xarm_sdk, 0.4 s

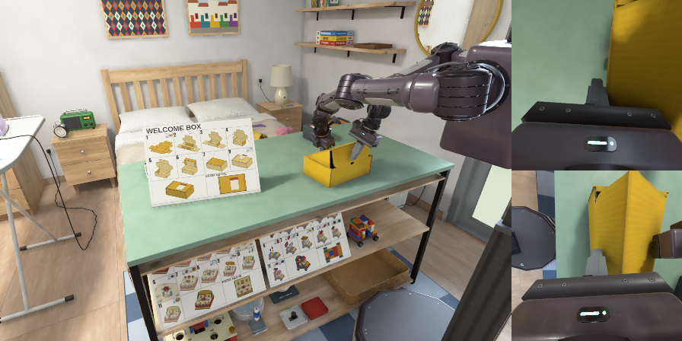R 437 8 115, 23 21 -95, 97 1 24, 0. L 617 -19 51, 11 -33 -94, -99 7 -14, 0. Base. Camera -226 955 613, 73 -51 -45, -58 -82 -2
right.set_servo_cartesian([437.1, 7.7, 114.9, 165.9, -11.5, 93.4])
right.set_gripper_position(0)
left.set_servo_cartesian([617.3, -18.7, 51.0, -171.6, -18.8, -96.7])
left.set_gripper_position(0)
base.move(0.0, 0.0, 0.0)

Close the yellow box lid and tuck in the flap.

right.set_servo_cartesian([442.2, 6.0, 115.0, 165.6, -11.7, 93.4])
left.set_servo_cartesian([626.8, -15.2, 51.0, -170.3, -19.5, -95.5])
left.set_gripper_position(39)
base.move(-0.2, 0.0, 0.0)
